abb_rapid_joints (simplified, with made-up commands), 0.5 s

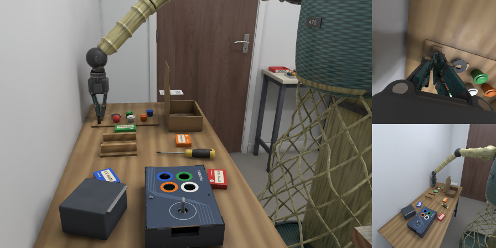R joints 96 48 40 72 -62 -47 -68, 808 -522 39, 1 7 -100, -98 20 0, 8. Torso joints 821. Base. Camera 894 747 495, -33 -86 -38, -94 35 3
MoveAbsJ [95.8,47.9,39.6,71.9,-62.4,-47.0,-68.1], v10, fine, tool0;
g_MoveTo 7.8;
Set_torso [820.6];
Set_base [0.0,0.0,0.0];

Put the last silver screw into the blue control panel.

MoveAbsJ [98.5,48.5,39.5,75.8,-64.7,-48.1,-68.8], v40, fine, tool0;
g_MoveTo 0.0;
Set_torso [822.4];
Set_base [0.1,0.0,0.0];
